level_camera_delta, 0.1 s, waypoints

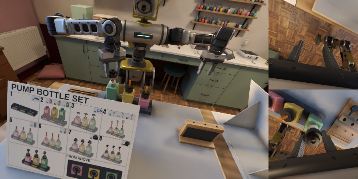R -72 318 516, 0 100 0, -85 0 -53, 43. L 443 310 610, 0 100 0, -100 0 -4, 52. Base. Camera 533, 7 62 78, 99 -11 0

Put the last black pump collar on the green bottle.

R501506500500502500494 L500500500 B500500500
